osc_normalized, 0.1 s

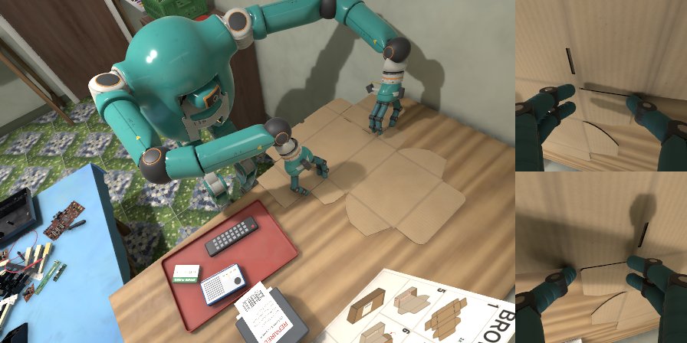R 593 93 846, 31 25 -92, -9 97 23, 59, tips 0 -38 145, 12 38 147, -12 38 147. L 595 425 847, 29 -26 -92, 8 97 -24, 59, tips 0 38 145, 12 -38 146, -12 -38 147. Base. Camera 883 -214 1523, -53 25 -81, 60 78 -16

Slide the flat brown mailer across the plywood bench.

[-0.051, -0.015, 0.001, 0.002, 0.029, -0.004, -0.04, 0.000, 0.000, 0.000, 0.000, 0.000, 0.000, 0.000, 0.000, 0.000, -0.048, -0.018, 0.001, 0.005, 0.026, -0.001, 0.02, 0.000, 0.000, 0.000, 0.000, 0.000, 0.000, 0.000, 0.000, 0.000, 0.000, 0.000, 0.000]
